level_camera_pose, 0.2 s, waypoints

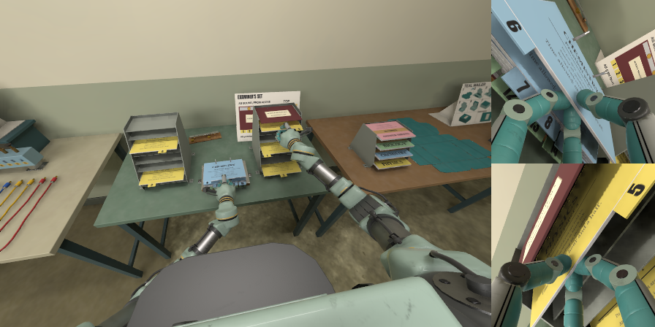R 181 485 677, -16 21 96, 3 98 -21, 0, tips 0 -10 146, 5 4 146, -5 4 146. L -102 640 486, -15 30 94, -6 -95 29, 5, tips 0 13 147, 8 -6 146, -7 -6 146. Base. Head -9 47. Camera 719, 0 73 68, 100 0 0
R545621419484521596503598479000t500500500i500500500m500500500 L475660371485530594494405529005t500500500i500500500m500500500 B500500500 E500500

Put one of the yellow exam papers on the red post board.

R545621418484519597503598482041t500530479i467480465m533480465 L475660370485530594494405529005t500499500i500500501m499500500
